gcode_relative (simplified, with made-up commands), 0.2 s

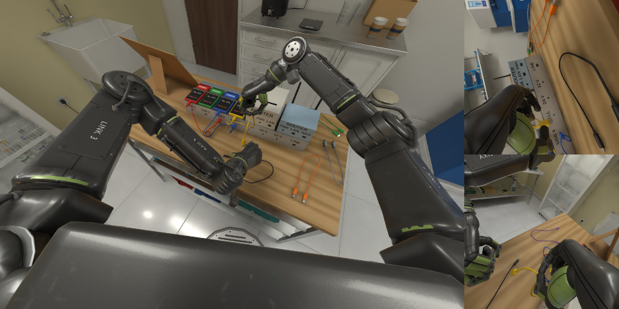R 526 -8 207, -18 0 -98, -4 100 1, 0, tips 18 39 108, 19 51 109, 7 45 63, -10 43 55, -22 42 51. L 431 3 111, 77 32 -55, -33 94 8, 16, tips 17 -25 106, 17 -69 108, 6 -44 74, -10 -40 66, -22 -39 59. Base. Head 7 57. Camera 94 8 604, 54 7 -84, 12 -99 0

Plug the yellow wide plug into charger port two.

T1 G91 G1 X-1.4 Y-2.3 Z0.8 A0.0 B0.0 C-5.4 S0.4
T2 G91 G1 X0.5 Y3.1 Z2.0 A1.6 B1.5 C2.1 S16.4
